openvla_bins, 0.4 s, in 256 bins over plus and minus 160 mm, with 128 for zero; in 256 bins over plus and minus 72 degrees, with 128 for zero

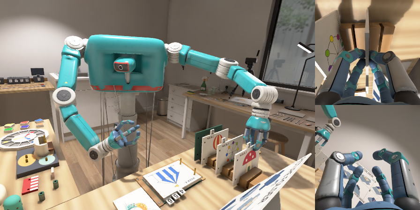R -91 93 684, 78 -52 -35, -34 11 -93, 29, tips 0 -21 123, 22 0 123, 0 21 123, -21 0 123. L 393 171 704, -12 99 12, 98 14 -14, 8, tips 0 10 124, 11 0 124, 0 -11 124, -10 0 124. Base. Camera 477, 5 -96 -29

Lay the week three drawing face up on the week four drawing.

128 128 128 128 128 128 60 128 128 128 128 128 128 128 128 128 128 128 128 128 126 128 128 128 128 0 128 117 120 113 128 114 128 143 115 142 128 115 128 128 128
